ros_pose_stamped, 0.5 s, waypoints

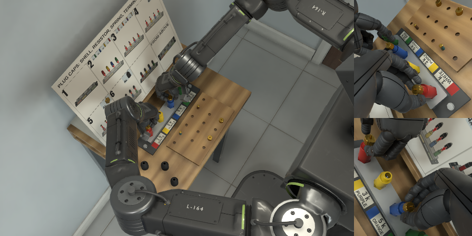R 530 -29 83, -19 -8 -98, 91 36 -20, 16, tips 12 26 105, 20 55 106, 6 53 105, -8 35 51, -18 34 46. L 532 92 83, 1 21 -98, 7 98 21, 16, tips 12 -25 105, 20 -54 105, 5 -52 105, -8 -34 51, -18 -33 46. Base. Camera 187 399 1189, 24 -32 -92, -83 -56 -2
right_pose: {position: {x: 0.5297, y: -0.0294, z: 0.0830}, orientation: {x: -0.560, y: -0.822, z: 0.086, w: 0.056}}
right_gripper: {position: 0.0159}
right_thumb: {thumb_x: 0.0124, thumb_y: 0.0255, thumb_z: 0.1050}
right_index: {index_x: 0.0201, index_y: 0.0547, index_z: 0.1055}
right_middle: {middle_x: 0.0056, middle_y: 0.0533, middle_z: 0.1055}
right_ring: {ring_x: -0.0083, ring_y: 0.0348, ring_z: 0.0513}
right_little: {little_x: -0.0182, little_y: 0.0341, little_z: 0.0460}
left_pose: {position: {x: 0.5318, y: 0.0917, z: 0.0827}, orientation: {x: 0.038, y: 0.994, z: 0.104, w: 0.001}}
left_gripper: {position: 0.0156}
left_thumb: {thumb_x: 0.0125, thumb_y: -0.0247, thumb_z: 0.1048}
left_index: {index_x: 0.0204, index_y: -0.0535, index_z: 0.1051}
left_middle: {middle_x: 0.0052, middle_y: -0.0522, middle_z: 0.1053}
left_ring: {ring_x: -0.0081, ring_y: -0.0345, ring_z: 0.0510}
left_little: {little_x: -0.0178, little_y: -0.0333, little_z: 0.0465}
base: {forward: 0.0000, left: 0.0000, turn_left: 0.000}

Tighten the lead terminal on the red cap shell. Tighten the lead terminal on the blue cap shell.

right_pose: {position: {x: 0.5319, y: -0.0293, z: 0.0841}, orientation: {x: -0.015, y: -0.995, z: 0.098, w: 0.001}}
right_gripper: {position: 0.0172}
right_thumb: {thumb_x: 0.0125, thumb_y: 0.0247, thumb_z: 0.1050}
right_index: {index_x: 0.0201, index_y: 0.0541, index_z: 0.1055}
right_middle: {middle_x: 0.0056, middle_y: 0.0538, middle_z: 0.1054}
right_ring: {ring_x: -0.0083, ring_y: 0.0347, ring_z: 0.0547}
right_little: {little_x: -0.0183, little_y: 0.0341, little_z: 0.0480}
left_pose: {position: {x: 0.5309, y: 0.0912, z: 0.0832}, orientation: {x: -0.503, y: 0.858, z: 0.085, w: -0.053}}
left_gripper: {position: 0.0168}
left_thumb: {thumb_x: 0.0127, thumb_y: -0.0249, thumb_z: 0.1048}
left_index: {index_x: 0.0204, index_y: -0.0541, index_z: 0.1051}
left_middle: {middle_x: 0.0052, middle_y: -0.0543, middle_z: 0.1053}
left_ring: {ring_x: -0.0080, ring_y: -0.0343, ring_z: 0.0543}
left_little: {little_x: -0.0180, little_y: -0.0333, little_z: 0.0482}
base: {forward: 0.0001, left: 0.0000, turn_left: -0.001}
